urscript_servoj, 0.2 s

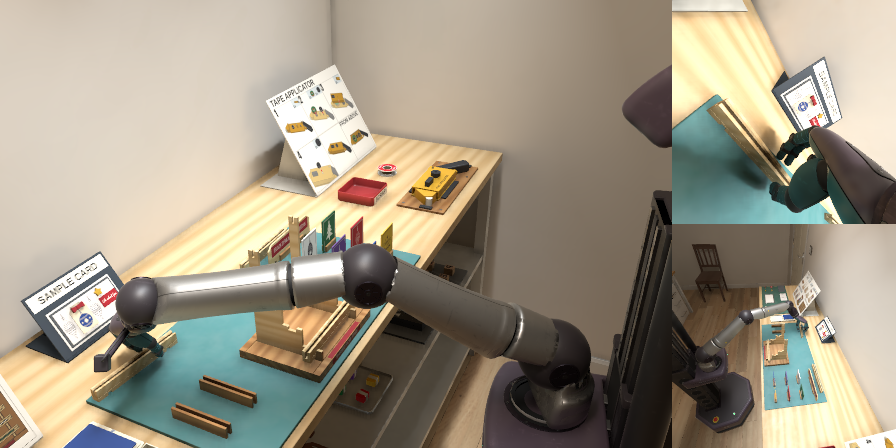R joints -17 62 -1 34 -43 68 35, 775 87 34, -13 -44 -89, 96 -28 0, 32, tips 15 24 124, 24 70 125, 6 70 126, -10 40 66, -22 39 60. Torso joints 501. Base. Camera 160 902 796, 25 -84 -47, -96 -27 -2
servoj([-0.3053, 1.0757, -0.0119, 0.5958, -0.7446, 1.1888, 0.6152])
rq_move(171)
set_thumb([0.015, 0.024, 0.124])
set_index([0.024, 0.070, 0.125])
set_middle([0.006, 0.070, 0.126])
set_ring([-0.010, 0.040, 0.066])
set_little([-0.022, 0.039, 0.060])
set_torso([0.501])
set_base([0.000, 0.000, 0.0000])

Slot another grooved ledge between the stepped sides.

servoj([-0.3056, 1.0757, -0.0161, 0.6157, -0.7477, 1.1710, 0.6304])
